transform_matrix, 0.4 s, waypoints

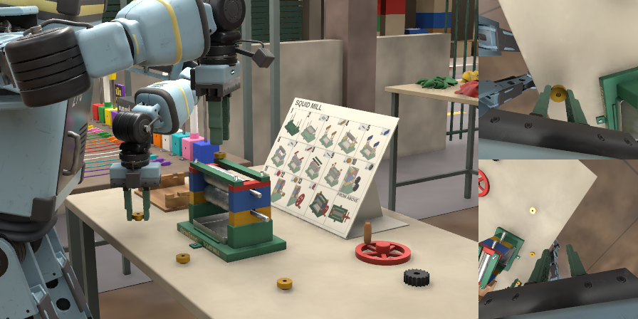R 397 -357 315, -1 0 -100, -26 -97 0, 30. L 194 40 53, 0 2 -100, 100 -2 0, 28. Base. Camera 421 -1522 544, 1 97 -23, 100 -1 -2
right matrix: 0.965 -0.260 -0.006 0.397 -0.260 -0.965 -0.003 -0.357 -0.005 0.004 -1.000 0.315; gripper: 0.030
left matrix: 0.018 1.000 0.000 0.194 1.000 -0.018 0.018 0.040 0.018 0.000 -1.000 0.053; gripper: 0.028
base: 0.000 0.000 0.000

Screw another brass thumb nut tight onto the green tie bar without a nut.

right matrix: 0.965 -0.260 -0.006 0.397 -0.261 -0.965 -0.003 -0.357 -0.005 0.005 -1.000 0.315
left matrix: -0.416 0.909 -0.013 0.236 0.909 0.416 0.021 0.035 0.025 -0.003 -1.000 0.149; gripper: 0.000
